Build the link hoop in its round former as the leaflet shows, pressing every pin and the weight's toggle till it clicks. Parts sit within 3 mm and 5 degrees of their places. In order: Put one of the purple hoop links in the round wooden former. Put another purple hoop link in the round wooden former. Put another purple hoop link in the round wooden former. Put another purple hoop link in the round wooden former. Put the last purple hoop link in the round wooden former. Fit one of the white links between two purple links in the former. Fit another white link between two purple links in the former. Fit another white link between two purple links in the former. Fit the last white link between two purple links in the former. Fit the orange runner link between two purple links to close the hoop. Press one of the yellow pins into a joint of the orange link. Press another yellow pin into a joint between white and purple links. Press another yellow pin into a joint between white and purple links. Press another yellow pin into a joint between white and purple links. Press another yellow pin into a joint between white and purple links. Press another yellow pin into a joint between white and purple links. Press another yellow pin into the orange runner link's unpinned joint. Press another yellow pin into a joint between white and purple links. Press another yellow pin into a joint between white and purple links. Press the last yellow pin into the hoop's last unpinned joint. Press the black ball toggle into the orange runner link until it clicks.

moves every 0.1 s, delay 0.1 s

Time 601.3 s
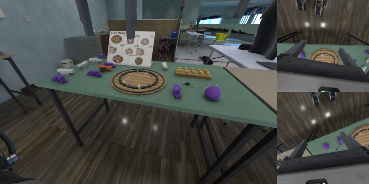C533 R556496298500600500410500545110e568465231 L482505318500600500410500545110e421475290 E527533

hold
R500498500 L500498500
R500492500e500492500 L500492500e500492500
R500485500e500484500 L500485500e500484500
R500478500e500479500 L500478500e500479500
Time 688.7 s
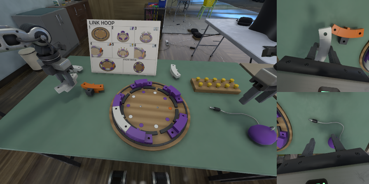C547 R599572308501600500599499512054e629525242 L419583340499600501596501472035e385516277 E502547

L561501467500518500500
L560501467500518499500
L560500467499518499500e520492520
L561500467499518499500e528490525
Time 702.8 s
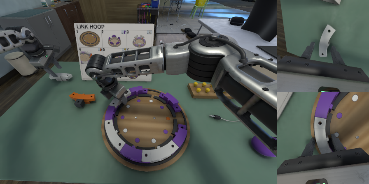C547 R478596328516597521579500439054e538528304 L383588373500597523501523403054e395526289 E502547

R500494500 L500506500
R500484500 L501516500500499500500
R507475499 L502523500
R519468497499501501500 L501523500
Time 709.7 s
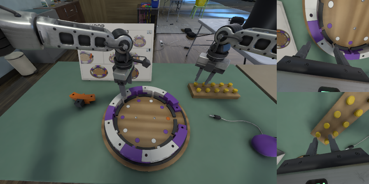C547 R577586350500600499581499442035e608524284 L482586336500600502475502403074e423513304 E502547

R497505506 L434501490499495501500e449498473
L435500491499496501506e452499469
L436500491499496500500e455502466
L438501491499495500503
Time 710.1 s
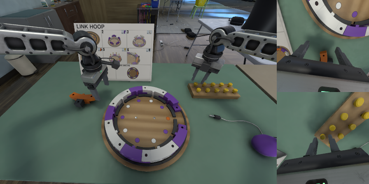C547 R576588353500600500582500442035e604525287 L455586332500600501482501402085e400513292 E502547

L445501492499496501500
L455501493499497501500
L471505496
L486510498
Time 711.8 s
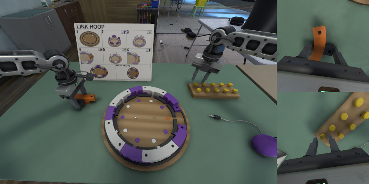C547 R576588353500600500582500442035e605525287 L431598327500600500489500401064e384521277 E502547

R500500500 L501481500e500490498
L505469499500498500500
L513464497500495500500
L531471494500487500500
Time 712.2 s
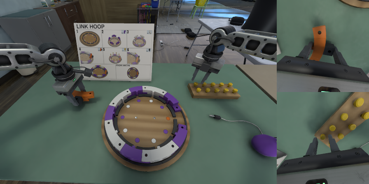C547 R576588353500600500582500442035e604525287 L432589327500600500491500400064e384516276 E502547

L549482491500480500500
L559492489500477500500e531486530
L563498488500475500500e538486533
L563500488500474500500e541489532
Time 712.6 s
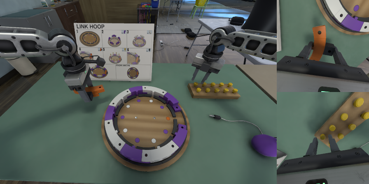C547 R576588353500600500582500442035e604525287 L453582323500600500520500402064e396510288 E502547

L564500487500474499500e545492530
L563500487500474499500e549492527
L563500487500474499500
L563499488500474500500
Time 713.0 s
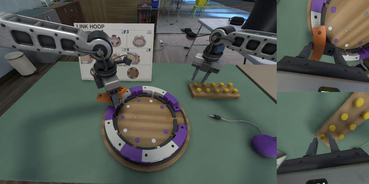C547 R576588353500600500582500442035e604525287 L477582319500600500551500414064e411507297 E502547

L563499488500474500500
L563499488500474499500
L563500488500474499500
L563500488500474500500
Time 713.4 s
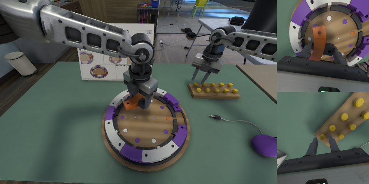C547 R576588353500600500582500442035e604525287 L504582314500600499579500439064e436506305 E502547

L563499488501474500500e561500495
L562499488501474500500e560500489
L560500488501476499500
L552502490500479499500
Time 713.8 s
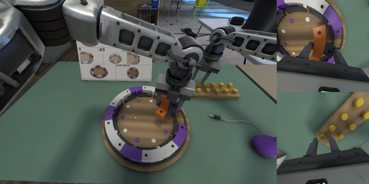C547 R576588353500600500582500442035e604525287 L531582308499600499596500473064e462507303 E502547

L540505493500483499500
L522510497501490500500
L507513500
L500509502
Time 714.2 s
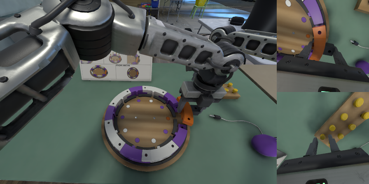C547 R576588353500600500582500442035e604525287 L548585305500600499600500497064e479511298 E502547

hold
hold
L500500500
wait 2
L499507500
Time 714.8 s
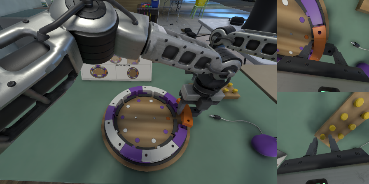C547 R576587353500600500582500442035e604525287 L548587305500600500600500498064e480512298 E502547

L499513500500500499500
L499514499
L499510500
L498507500
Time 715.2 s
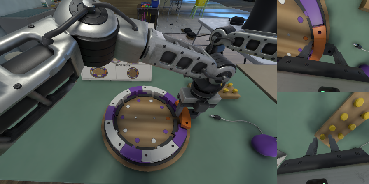C547 R576588353500600500582500442035e605525287 L548592305501600500600499498064e479515298 E502547

L497504501
L497504501
L498506500e499506502
L500507500e498512503
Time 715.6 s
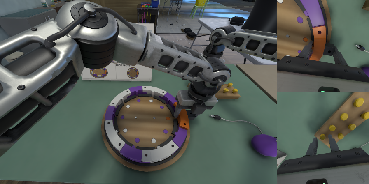C547 R576587353500600500582500442035e605525287 L547594305501600500600499498064e479515299 E502547

L501506500e499510502
L500504500e501506501
hold
hold
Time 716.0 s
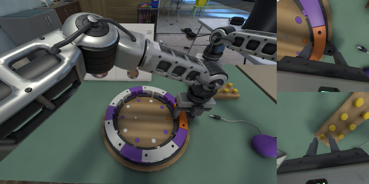C547 R576588353500600500582500442035e605525287 L547596305500600500600500498064e479519299 E502547

hold
L500501500500500500519
hold
hold
hold
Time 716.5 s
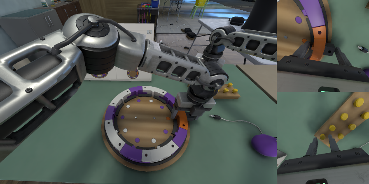C547 R576588353500600500582500442035e604525287 L547596305500600500600500497083e479519299 E502547

R500501500 L500498500
R499508499500499500500 L500491500
R497515498 L498481500500499500500
R498513498 L490472501500498500500
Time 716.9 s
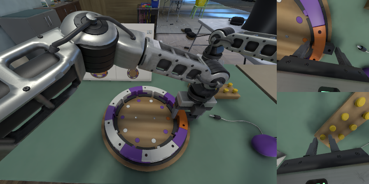C547 R576590353500600500582500443035e604526287 L547594305500600500600500498083e478518299 E502547

R499507499500500500465 L478468502500497500500
R500502500 L459476503499494500500
L443488503499491500500
L435494504500490500500
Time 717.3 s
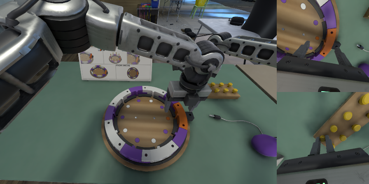C547 R575592352500600500582500443017e604527287 L534583306501600500600499505083e468509302 E502547

L434495503500490501500
L435495503499490501500
R500499500 L434496504499490501500
R500492500 L434496504499490501500
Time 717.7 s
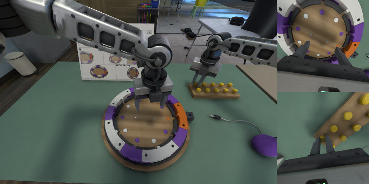C547 R575592352500600500582500443017e604527287 L507580307501600500598499519083e442503304 E502547

R500483500 L434496503499490501500
R498472498 L434495503500490501500e439496476
R493468493 L433495504500490501500e440498470
R482474480 L434495504499490501500e442503466
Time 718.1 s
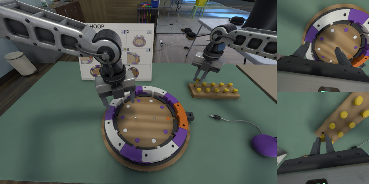C547 R574582351500600500582500443017e605523286 L476578309501600500594499535083e408500293 E502547

R470485467 L434496504499490501500e444507461
R462494459 L434496504500490501500
R460498456 L433495504500490501500
R460500455e502494497 L433495504499490501500
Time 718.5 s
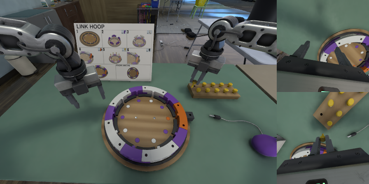C547 R562578338500600501582500443017e608521283 L451576310501600500588499547083e391504280 E502547

R461501457 L434496504499490501500
R466501463 L435496504500490501500
R472501470 L436496504500490501500
R482504481 L444496503500492501500
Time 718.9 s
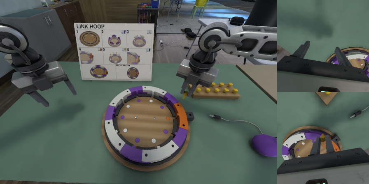C547 R546578319500600500582500443017e608519283 L421573311501600500579499561083e374516256 E502547

R490507490 L454497502499493501500
R496506496 L465498502499495501500
L475498502500496501500
L486499501
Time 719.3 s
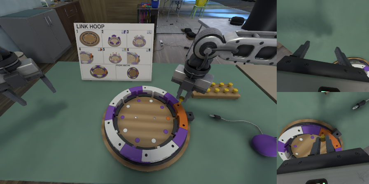C547 R543580317500600500582500443017e607520284 L406572312501600500575499567083e372520249 E502547

hold
hold
hold
R500503500
R500506501
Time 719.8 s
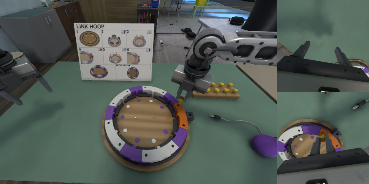C547 R543580317500600500582500443017e607520284 L404572312501600500574500568083e371521248 E502547

R500513501
R500518500
R500519499
R500517500
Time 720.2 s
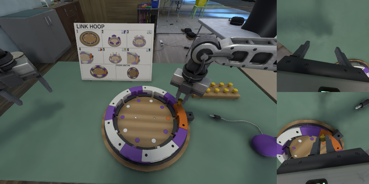C547 R543586317500600500582500443017e607523285 L404572312500600500574500568083e372521248 E502547

R500517500
R500518500
R500514500
hold
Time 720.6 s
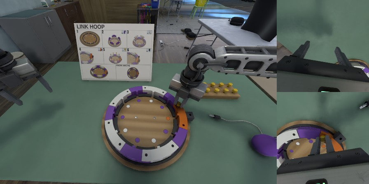C547 R543590317500600500582500443017e607525285 L404572312500600500574500568083e372521248 E502547

hold
R501504500
R500500500499500500517
R500499500
R500499500
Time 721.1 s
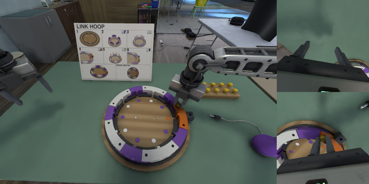C547 R543590317500600500582499443032e607525285 L404572312500600500574500568083e372521248 E502547

hold
R501499500
R504494503
R510490508
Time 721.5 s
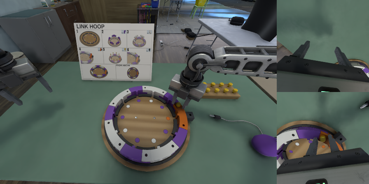C547 R543590317500600499582499443034e607525285 L404572312501600500574500568083e372521248 E502547

R524492519
R537497530
R547500538
R551501540e506498493
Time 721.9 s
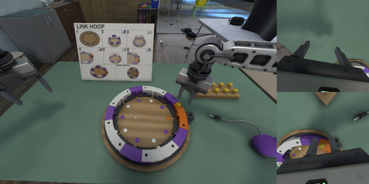C547 R552587325500600499582499443034e610524282 L404572312501600500574500568083e372521248 E502547

R552500541 L500500500
R550499540501500500500
R544500535
R537501530
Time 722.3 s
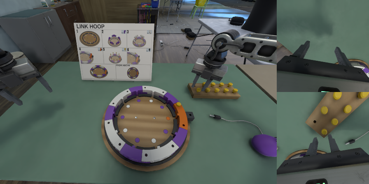C547 R574587342500600499582500443034e611524281 L404572312501600500574500568083e372521248 E502547

R526500522
R517500514
R508500507
hold
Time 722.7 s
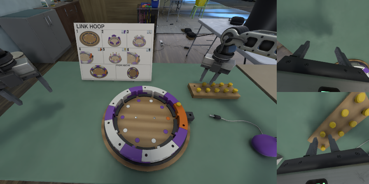C547 R586587352500600499582500443034e608525284 L404572312500600500574500568083e372521248 E502547

hold
hold
R499509500
R498516500
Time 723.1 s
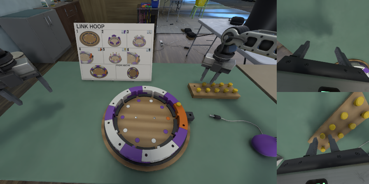C547 R587587352500600500582500443034e608525284 L404572312501600500574500568083e372521248 E502547

R499515500
R499507500500500500466
hold
hold
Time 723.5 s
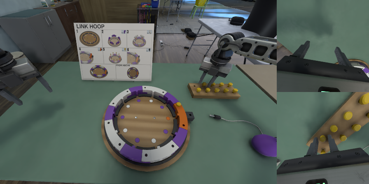C547 R586592352500600500582500443018e608527284 L404572312500600500574500568083e372521248 E502547

hold
R500499500
R500490500
R499479500
R493469498
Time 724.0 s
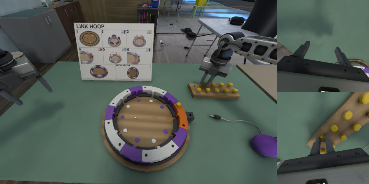C547 R586591352500600500582500443017e608526284 L404572312500600500574500568083e371521248 E502547

R484466496
R465476490
R445490485500500500500
R436498482e487495512
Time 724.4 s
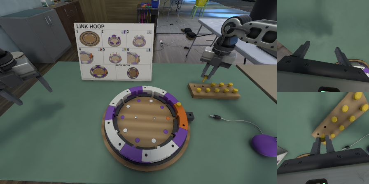C547 R575578349500600500582500443017e607521285 L404572312500600500574500568083e371521248 E502547

R435500482e483493514
R435501481
R436500482
R443500484
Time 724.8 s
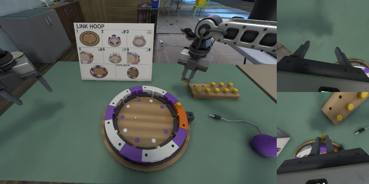C547 R551578342501600500582500443017e601519290 L404572312500600500574500568083e372521248 E502547

R453501487
R469504491
R483507495
R494506498
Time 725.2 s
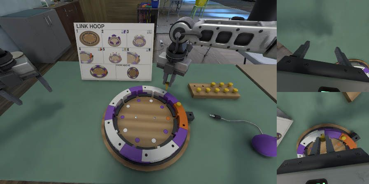C547 R531579336500600500582500443017e591519296 L404572312500600500574500568083e372521248 E502547

R498502500
hold
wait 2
R501502500
R501505501
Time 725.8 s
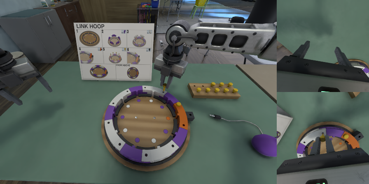C547 R529580336500600500582500443017e590520297 L404572312500600500574500568083e372521248 E502547

R500511500
R500517500
R500519500
R500517500
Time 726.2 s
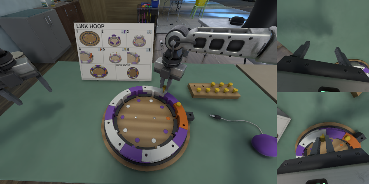C547 R529584336500600500582500443017e590522297 L404572312501600500574500568083e372521248 E502547

R500517500
R500518500
R500516500
hold
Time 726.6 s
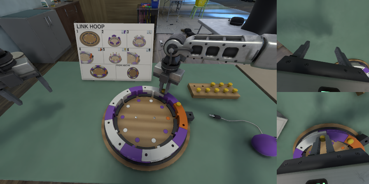C547 R529590336500600500582500443017e589524298 L404572312501600500574500568083e372521248 E502547

hold
R500503500
R500500500500500500517
R500499500
